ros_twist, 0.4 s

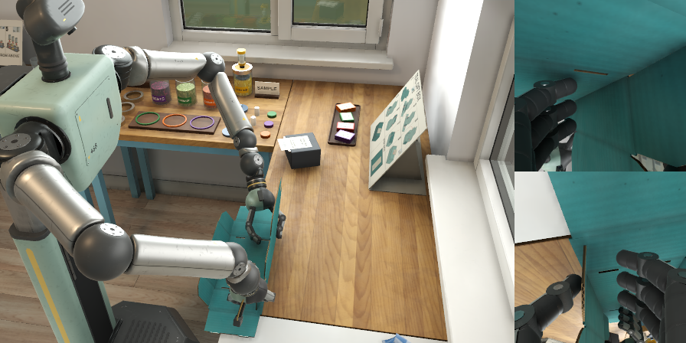R 546 -158 851, -3 49 -87, -100 6 6, 33, tips 0 -26 145, 23 24 146, 0 24 146, -23 24 146. L 548 84 837, 33 -74 -59, 93 36 6, 46, tips 0 32 145, 23 -31 147, 0 -31 146, -23 -31 146. Base. Camera 742 -1016 1913, -16 79 -60, 98 17 -3

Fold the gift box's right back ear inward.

right_twist: {linear: {x: -0.108, y: 0.072, z: 0.004}, angular: {x: -0.27, y: -0.02, z: -0.37}}
right_gripper: {position: 0.032}
right_thumb: {thumb_x: 0.000, thumb_y: 0.000, thumb_z: 0.000}
right_index: {index_x: 0.000, index_y: 0.000, index_z: 0.000}
right_middle: {middle_x: 0.000, middle_y: 0.000, middle_z: 0.000}
right_ring: {ring_x: 0.000, ring_y: 0.000, ring_z: 0.000}
left_twist: {linear: {x: -0.002, y: -0.003, z: 0.002}, angular: {x: 0.00, y: 0.00, z: 0.00}}
left_gripper: {position: 0.044}
left_thumb: {thumb_x: 0.000, thumb_y: 0.000, thumb_z: 0.000}
left_index: {index_x: 0.000, index_y: 0.000, index_z: 0.000}
left_middle: {middle_x: 0.000, middle_y: 0.000, middle_z: 0.000}
left_ring: {ring_x: 0.000, ring_y: 0.000, ring_z: 0.000}
cmd_vel: {linear: {x: 0.000, y: 0.000}, angular: {z: 0.000}}
